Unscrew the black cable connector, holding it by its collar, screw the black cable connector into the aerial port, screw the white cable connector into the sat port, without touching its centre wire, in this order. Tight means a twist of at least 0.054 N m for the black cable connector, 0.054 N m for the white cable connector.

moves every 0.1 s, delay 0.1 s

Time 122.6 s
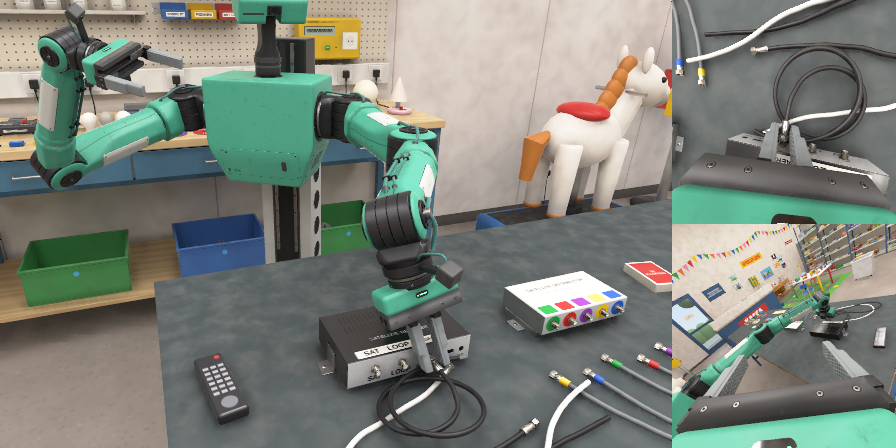C523 R419525489594519471467530411110e327586548 L538612393541589482412533465015e532562495

hold
hold
L500497504500500499500
hold
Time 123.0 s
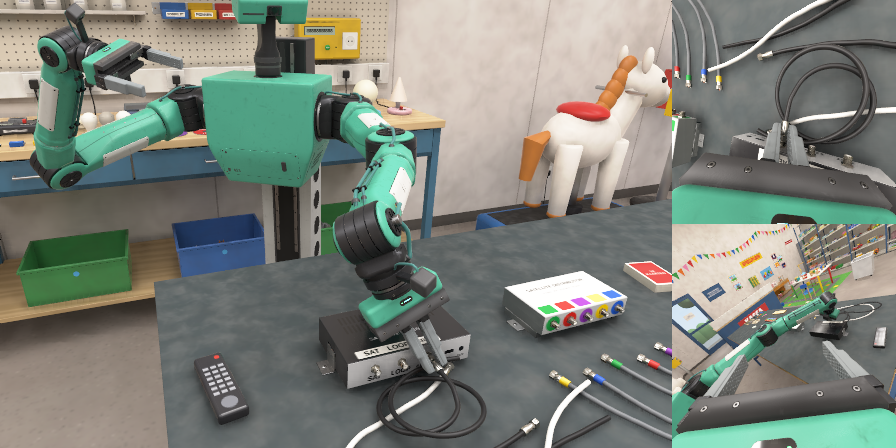C523 R420525489594519471467530411110e327586549 L538612393548586484415541466010e527563494

L499497503
hold
hold
L499498503496500514500
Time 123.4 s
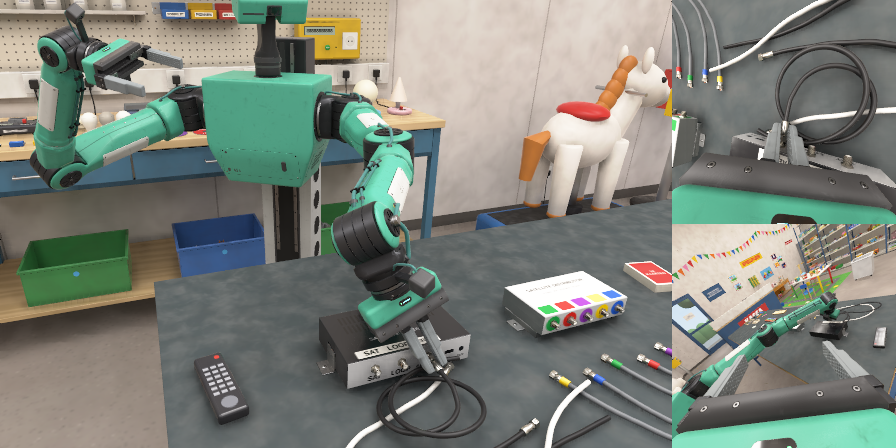C523 R419525489594519471467530411110e327586548 L538612393548586484415541466010e527563494

L499498503492500528500
L499498503490499535500e558504515
L499498503490499535500
L498498502490500535500
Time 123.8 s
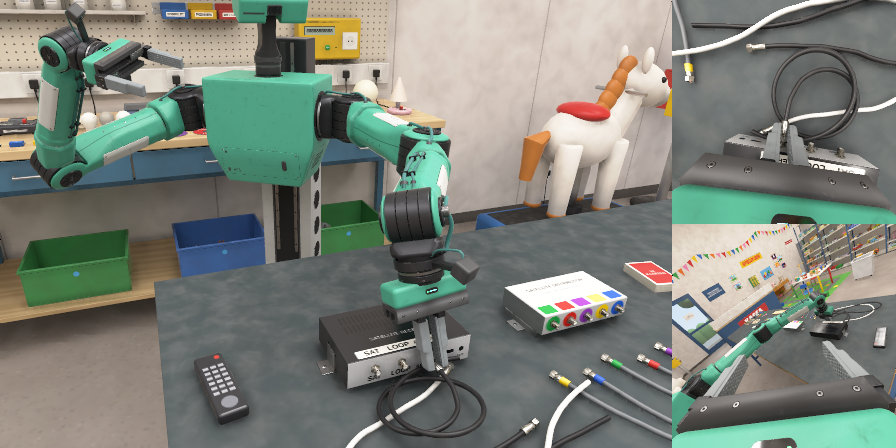C523 R420525489594519471467530411110e327586549 L537612393507595471407496463010e550564501

L498498502489501534500
L498498502489501534500
L498498502491501532506e524522516
L499497502494500521500
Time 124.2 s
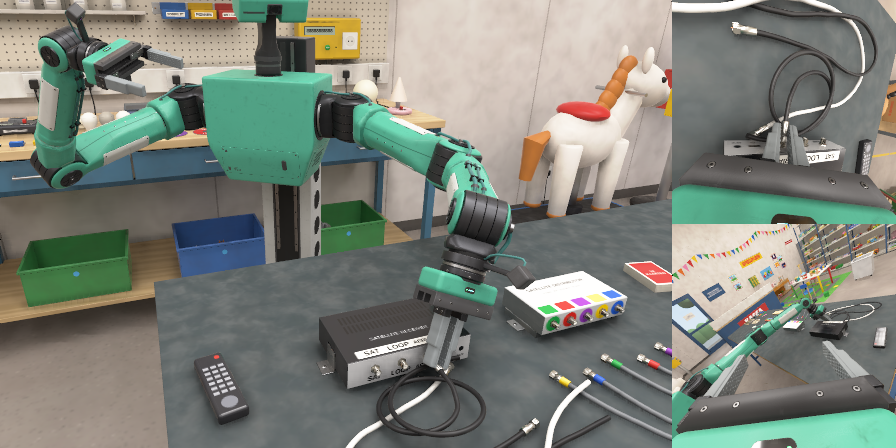C523 R420525489594519471467530411110e327586549 L537612393462582456421447469017e565574510

L501498502498500505500
L499499502504500487500
L499499502509499473500
L499498502510499466500
